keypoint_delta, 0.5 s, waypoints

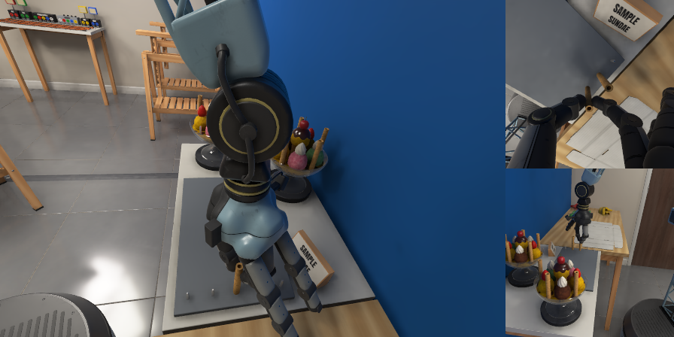R 26 371 216, 5 100 -4, 74 -7 -67, 7, tips 0 -18 176, 30 123 159, 0 13 178, -30 122 159. Camera 462, 7 59 81, 99 -12 0

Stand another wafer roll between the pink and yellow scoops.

R498463507505499494494500504t500510496i500485510m500485493r500483512
